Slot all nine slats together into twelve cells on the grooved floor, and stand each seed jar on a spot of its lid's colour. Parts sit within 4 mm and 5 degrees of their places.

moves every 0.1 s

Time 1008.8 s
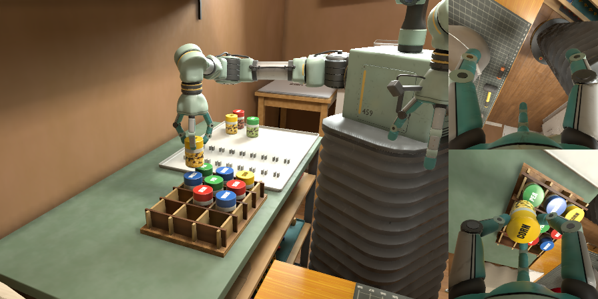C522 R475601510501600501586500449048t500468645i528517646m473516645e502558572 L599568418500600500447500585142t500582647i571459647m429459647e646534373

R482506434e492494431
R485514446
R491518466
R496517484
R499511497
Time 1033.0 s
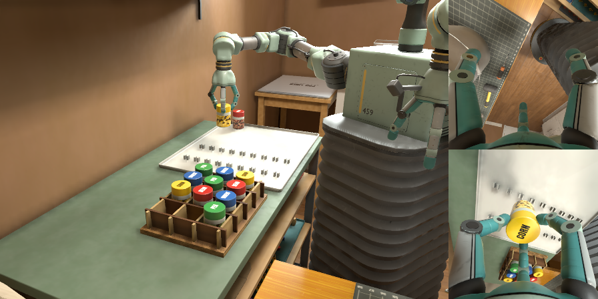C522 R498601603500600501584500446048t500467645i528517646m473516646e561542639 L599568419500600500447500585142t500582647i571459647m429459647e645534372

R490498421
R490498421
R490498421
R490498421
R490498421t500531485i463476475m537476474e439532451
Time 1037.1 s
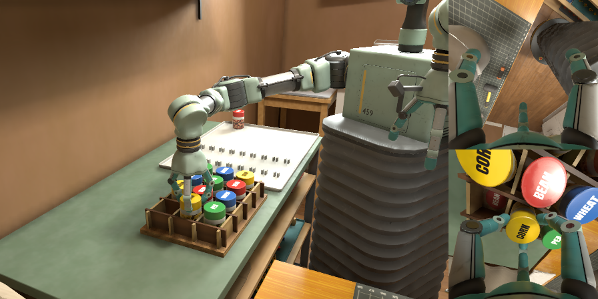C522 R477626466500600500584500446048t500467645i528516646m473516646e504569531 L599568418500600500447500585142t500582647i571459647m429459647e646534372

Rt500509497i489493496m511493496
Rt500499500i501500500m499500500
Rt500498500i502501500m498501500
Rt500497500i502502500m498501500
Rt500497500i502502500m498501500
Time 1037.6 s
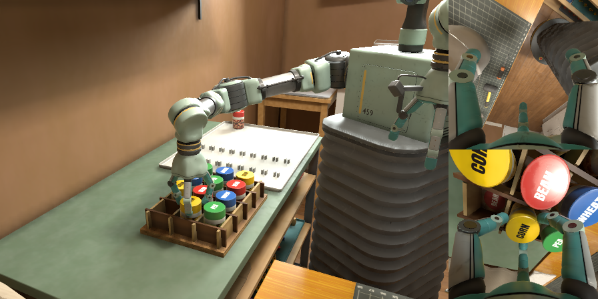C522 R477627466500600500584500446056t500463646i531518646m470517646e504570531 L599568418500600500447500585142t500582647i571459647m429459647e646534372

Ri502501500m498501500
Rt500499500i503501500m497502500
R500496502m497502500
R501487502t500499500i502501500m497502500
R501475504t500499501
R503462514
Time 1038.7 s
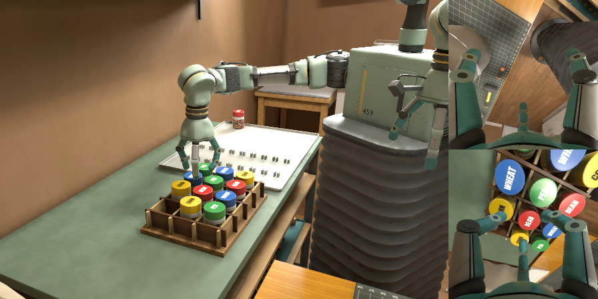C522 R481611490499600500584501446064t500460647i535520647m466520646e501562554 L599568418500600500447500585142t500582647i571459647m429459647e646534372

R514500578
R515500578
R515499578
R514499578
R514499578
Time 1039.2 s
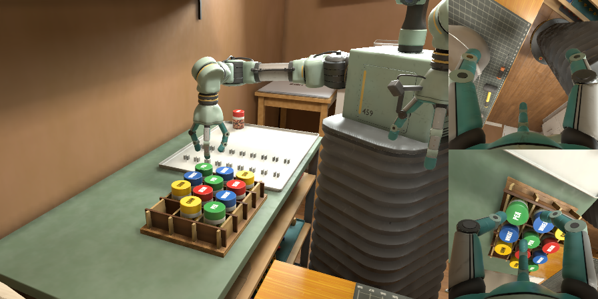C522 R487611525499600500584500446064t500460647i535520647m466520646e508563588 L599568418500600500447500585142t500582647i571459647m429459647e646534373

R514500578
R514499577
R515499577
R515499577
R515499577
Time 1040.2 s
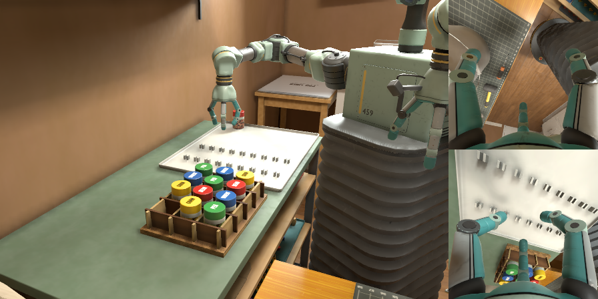C522 R499611594500600500584500446064t500460647i535520647m466520646e553548636 L599568419500600500447500585142t500582647i571459647m429459647e645534373

R515498577
R515498577e543487513
R514498576e538491510
R514499576e532493507
R514499577e524491504
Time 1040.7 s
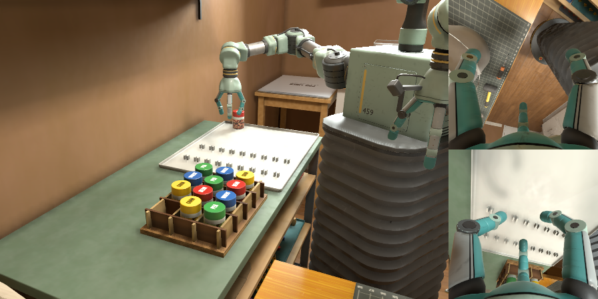C522 R505611625500600499584500446064t500460647i535520647m466520646e572542642 L599568419500600500447500585142t500582647i571459647m429459647e645534372

R515499577e519495503
R515498577
R515499576
R515499577
R514500577501499500500
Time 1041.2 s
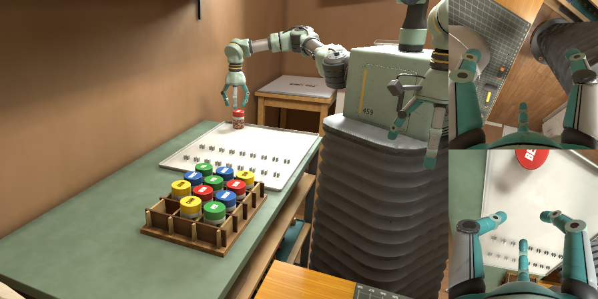C522 R511612663500600499584500446064t500460647i535520647m466520646e578540643 L599568419500600500447500585142t500582647i571459647m429459647e645534372

R514503575
R512512565
R510521552
R506523532
R504519516
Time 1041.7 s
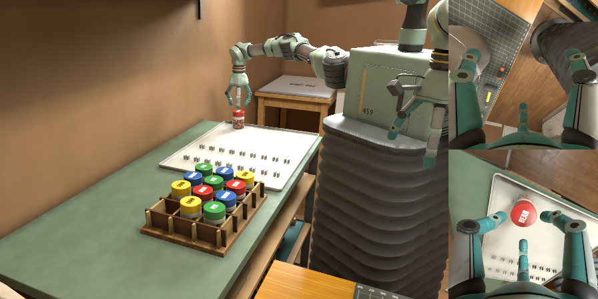C522 R515619687500600499584499446064t500460647i535520647m466520646e568547641 L599568419500600500447500585142t500582647i571459647m429459647e645534372

R502510504e496510500
Re499507501
hold
hold
hold
R501499500
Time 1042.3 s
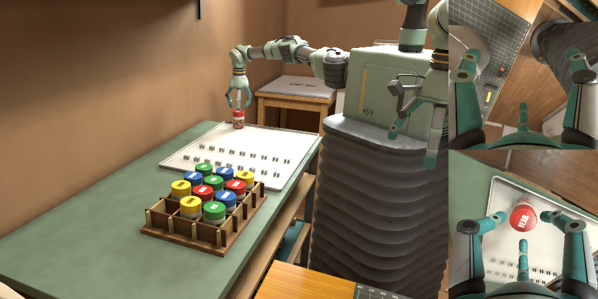C522 R516621687500600500584500446064t500460647i535520647m466520646e567549641 L599568419500600500447500585142t500582647i571459647m429459647e645534372

hold
R501503500
R501511500
R501519500t500505500i495497500m504498501
R501522500
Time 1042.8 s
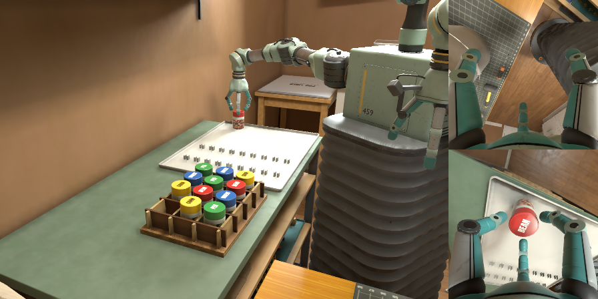C522 R515626687500600500584500446060t500462647i533519647m467519647e566551641 L599568419500600500447500585142t500582647i571459647m429459647e645534372

R501517500t500505500i495497500
Rt500505500i495497500m505497500
R502502500t500505500i495497500m500499500
R502499500t500505500i499500500
Rt500506498i491495497m510494497
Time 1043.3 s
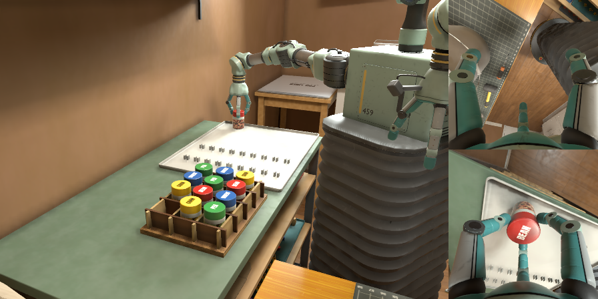C522 R516629688500600500584500446053t500468647i529517647m468518647e565554641 L599568418500600500447500585142t500582647i571459647m429459647e645534372

Rt500519492i475486488m527485488
Rt500530485i462478476m540477476
Rt500533483i459476472m543476472
Ri460477473
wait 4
R502497498
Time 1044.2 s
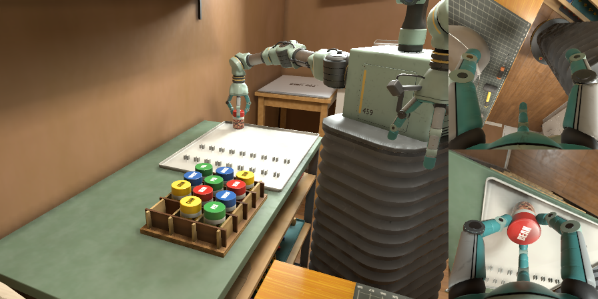C522 R515630688500600500584500446048t500470646i528516646m470518646e565554641 L599568419500600500447500585142t500582647i571459647m429459647e646534372

R502497497
hold
hold
hold
R502486500
R501471500
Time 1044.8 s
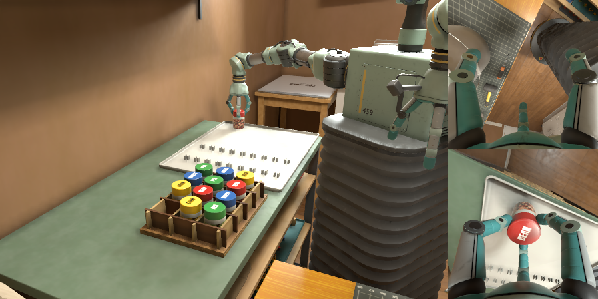C522 R516629687500600500584500446048t500470646i528516646m470518646e566553641 L599568419500600500447500585142t500582647i571459647m429459647e646534372

R501450497
R500437491
R496435475e517465500
R491444457
R485464439
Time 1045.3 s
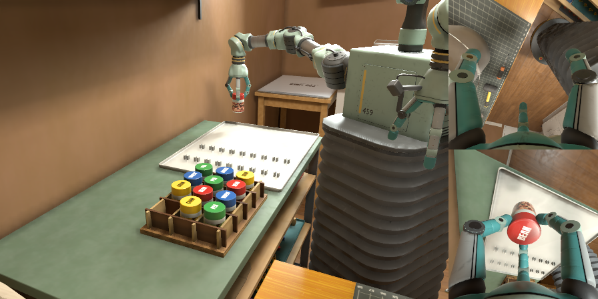C522 R514605680500600500584500446048t500470646i528516646m470518646e573539642 L599568419500600500447500585142t500582647i571459647m429459647e646534372

R483481429
R481493424
R481497422t500531484i459478473e498501500
R482498423
R482499422
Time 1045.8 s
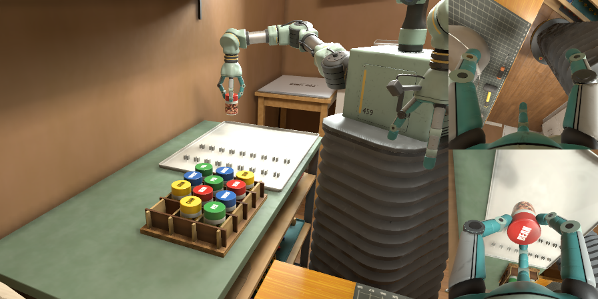C522 R505601647500600501584500446048t500470646i528516646m470518646e575535641 L599568419500600500447500585142t500582647i571459647m429459647e645534372

R482498422
R482498422
R481498422
R482498422499501500500e457518489
R482498422e452525486
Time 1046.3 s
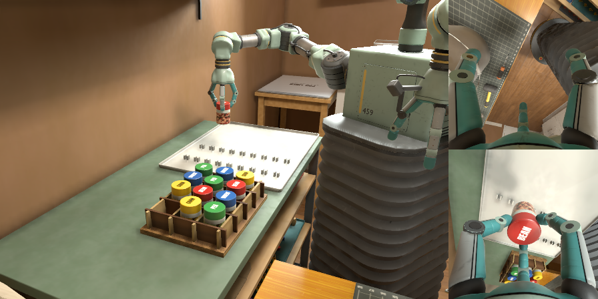C522 R496601613500600501584500446048t500470646i528516646m470518646e562539638 L599568419500600500447500585142t500582647i571459647m429459647e645534372

R482498423
R481498423
R482498422
R482498422
R482498422
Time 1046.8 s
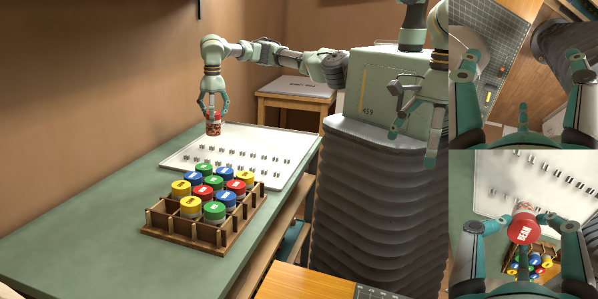C522 R488601578500600500584500446048t500470645i528517646m470518646e537553627 L599568419500600500447500585142t500582647i571459647m429459647e645534372

R482498423
R482498422e446522440
R482498422e452507439
R482497422e457496437
R482496423e462492435
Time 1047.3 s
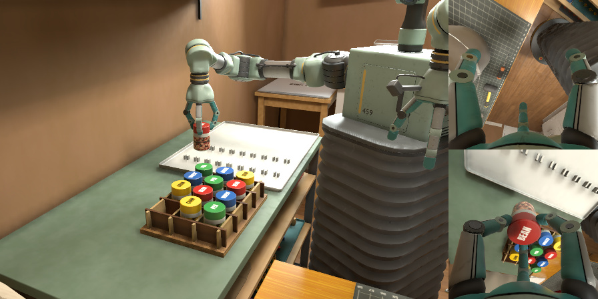C522 R480601547501600500584499446048t500470645i528517646m470518646e514561601 L599568419500600500447500585142t500582647i571459647m429459647e645534372

R482497423e467490433
R482498423i459478473m543477472
R482498423
R482497423e482491423
R482498423e488488421
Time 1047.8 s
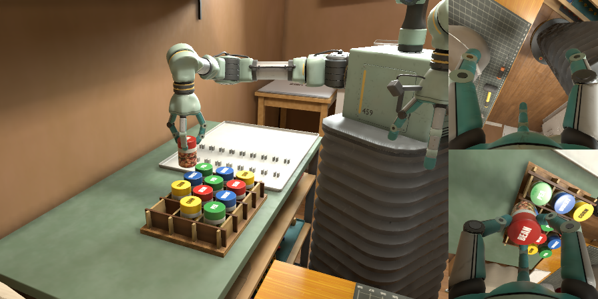C522 R470601509501600500584499446048t500471645i528517646m470518646e502558570 L599568418500600500447500585142t500582647i571459647m429459647e645534372

R482497423e494489417
R482499425
R484506433
R487514445
R492518465
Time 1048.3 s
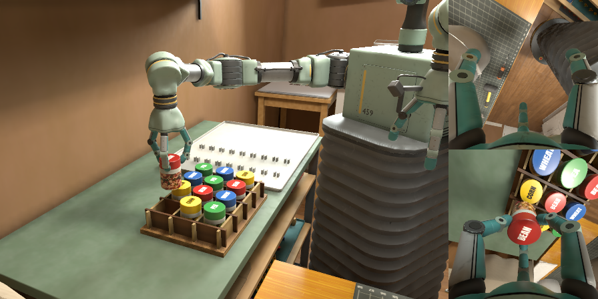C522 R462603477501600501584499446048t500471645i528517646m470518646e502554534 L599568418500600500447500585142t500582647i571459647m429459647e646534372

R496518483
R499511497
R500505502
hold
hold
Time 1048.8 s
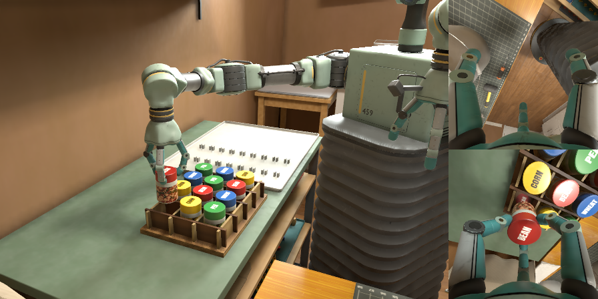C522 R461608472500600500584500446048t500471645i528517646m470518646e504556528 L599568418500600500447500585142t500582647i571459647m429459647e646534372

hold
hold
hold
R502498503
R501499503
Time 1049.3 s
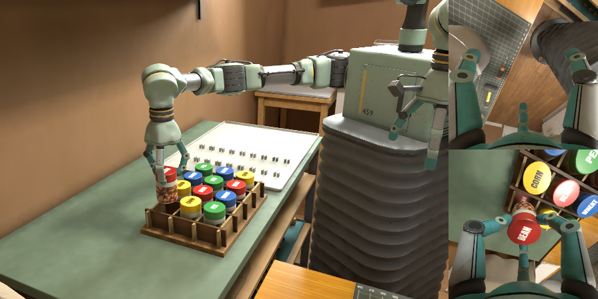C522 R461608473500600500584500446048t500471645i528517646m470518646e504557529 L599568418500600500447500585142t500582647i571459647m429459647e646534372

R501499503
hold
Rt500530485i459479473m543477472
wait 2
R502507503
R501517504
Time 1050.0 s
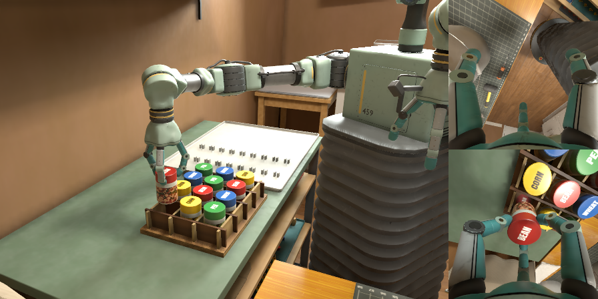C522 R461610473500600500584500446048t500471645i528517646m470518646e503557529 L599568418500600500447500585142t500582647i571459647m429459647e646534372

R501527504
R501531503
R501532502
R501530502
R502523501
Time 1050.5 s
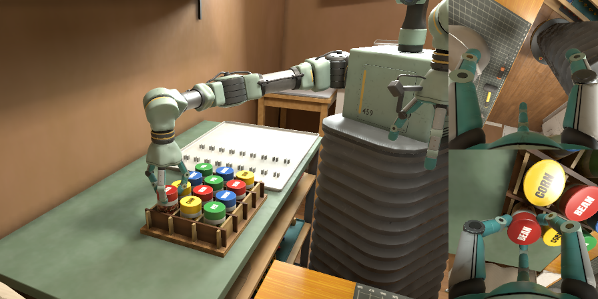C522 R460624474500600500584500446048t500471645i528517646m470518646e504566530 L599568418500600500447500585142t500582647i571459647m429459647e646534372

R502516501t500523490i467483482m534482482
Rt500508497i488494496m513493496
Rt500499500i501500500m499500500
Rt500498500i502501500m499501500
Rt500497500i502501500m498501500
Rt500497500i503502500m497502500
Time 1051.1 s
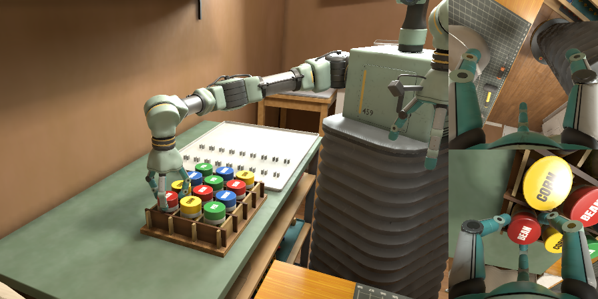C522 R461627474500600500584500446054t500467646i530518646m468519647e504568530 L599568418500600500447500585142t500582647i571459647m429459647e646534372

Rt500493500i504503500m496502500
Rt500494501i504502500m497501500
R501496502m499500500
R501486502
R501473502
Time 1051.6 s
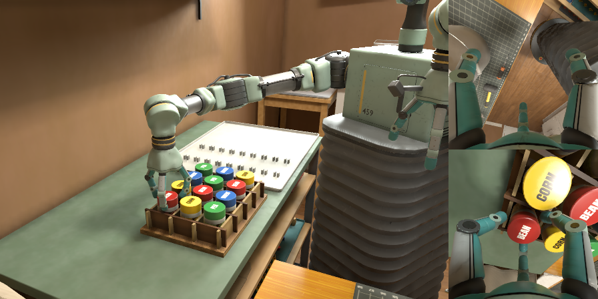C522 R461626474500600500584500446064t500460647i534520646m465521647e504568530 L599568418500600500447500585142t500582647i571459647m429459647e646534372

R502456502
R506445504t500496500i504502500m497502500
R515442512t500489500i509505500m491505500
R527449522
R539463531e492490547
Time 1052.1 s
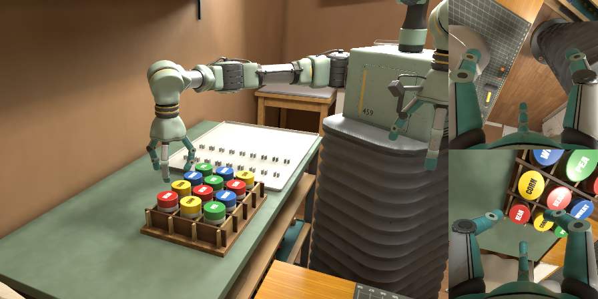C522 R463607476500600500584500446076t500454647i539523647m460523647e502555537 L599568418500600500447500585142t500582647i571459647m429459647e646534372

R547475537e494499552
R551484540
R553487541e500499550
R553489540e502498546
R554489540
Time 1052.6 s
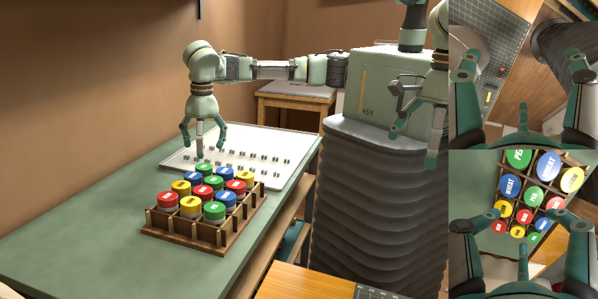C522 R486596493499600500584501446085t500450647i543525646m456525647e501554561 L599568418500600500447500585142t500582647i571459647m429459647e646534372

R553490540
R551489539
R542491532
R532493524
R519496514
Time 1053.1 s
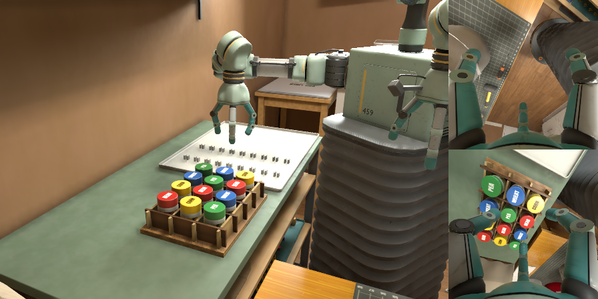C522 R506592509499600500584500446085t500450647i543525646m456525647e503554576 L599568418500600500447500585142t500582647i571459647m429459647e646534372

hold
hold
R500499500500500500500
hold
R501499501
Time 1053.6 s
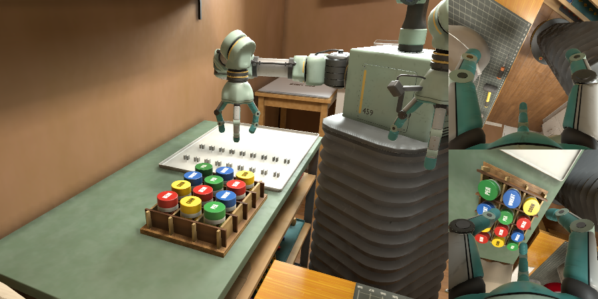C522 R508592510500600500584500446085t500450647i543525646m456525647e503554577 L599568418500600500447500585142t500582647i571459647m429459647e645534372

hold
hold
hold
hold
hold
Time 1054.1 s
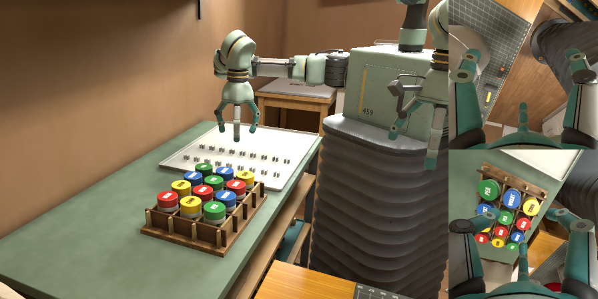C522 R508592510500600500584500446085t500450647i543525646m456525647e503554577 L599568418500600500447500585142t500582647i571459647m429459647e645534372

hold
hold
hold
hold
hold
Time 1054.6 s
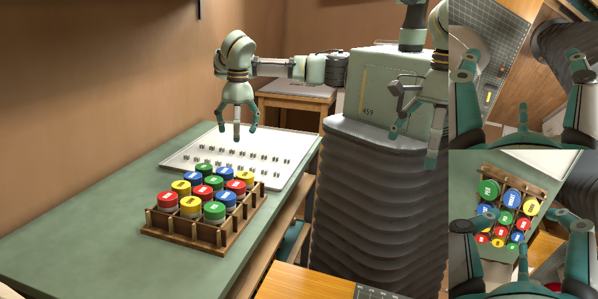C522 R508592510500600500584500446085t500450647i543525646m456525647e503554577 L599568418500600500447500585142t500582647i571459647m429459647e645534372

done
